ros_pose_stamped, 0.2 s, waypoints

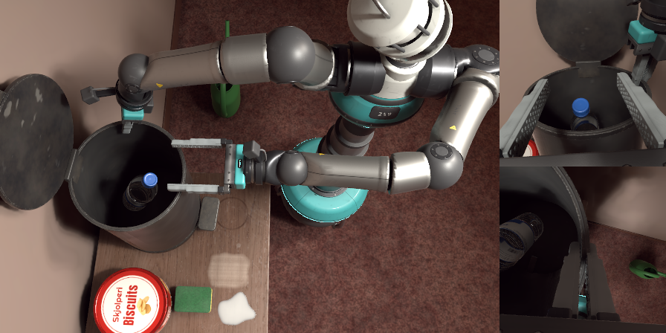R 151 -592 330, 4 -33 -94, -99 -16 2, 6. L 267 -458 410, 0 -100 -4, -100 0 1, 80. Camera 538 -312 1227, -32 0 -95, -3 100 1
right_pose: {position: {x: 0.1512, y: -0.5923, z: 0.3296}, orientation: {x: 0.752, y: -0.636, z: 0.124, w: 0.117}}
right_gripper: {position: 0.0059}
left_pose: {position: {x: 0.2669, y: -0.4585, z: 0.4102}, orientation: {x: 0.512, y: -0.508, z: 0.487, w: 0.493}}
left_gripper: {position: 0.0796}

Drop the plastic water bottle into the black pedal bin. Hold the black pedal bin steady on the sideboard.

right_pose: {position: {x: 0.1517, y: -0.5923, z: 0.3296}, orientation: {x: 0.757, y: -0.631, z: 0.128, w: 0.113}}
right_gripper: {position: 0.0000}
left_pose: {position: {x: 0.2666, y: -0.4582, z: 0.4103}, orientation: {x: 0.512, y: -0.508, z: 0.487, w: 0.493}}
